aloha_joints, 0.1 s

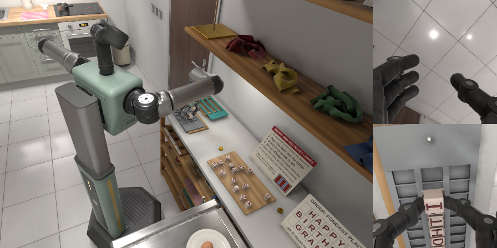R joints 97 23 -112 89 -71 10 -1, 548 -120 97, -6 2 -100, -91 41 6, 18, tips 0 -20 144, 23 88 140, 0 16 145, -23 87 140. L joints 46 98 -88 84 -49 9 0, 250 699 -5, -1 0 -100, -19 98 0, 40, tips 0 29 145, 23 -28 147, 0 -28 147, -23 -28 147. Torso joints 804. Base. Camera -474 -857 1104, 60 45 -66, 64 -76 6
[0.809, 1.717, -1.543, 1.466, -0.859, 0.165, 0.004, 0.32, 0.000, 0.029, 0.145, 0.023, -0.028, 0.147, 0.000, -0.028, 0.147, -0.023, -0.028, 0.147, 1.690, 0.406, -1.956, 1.545, -1.235, 0.176, -0.014, 0.14, 0.000, -0.020, 0.144, 0.023, 0.088, 0.140, 0.000, 0.016, 0.145, -0.023, 0.087, 0.140, 0.804, 0.000, 0.000, 0.000]

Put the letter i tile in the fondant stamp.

[0.810, 1.720, -1.540, 1.468, -0.862, 0.165, 0.004, 0.32, 0.000, 0.029, 0.145, 0.023, -0.027, 0.147, 0.000, -0.027, 0.147, -0.023, -0.027, 0.147, 1.704, 0.398, -1.968, 1.546, -1.231, 0.187, -0.005, 0.02, 0.000, 0.002, 0.134, 0.023, 0.084, 0.142, 0.000, -0.015, 0.128, -0.023, 0.081, 0.144, 0.803, 0.000, 0.000, 0.000]
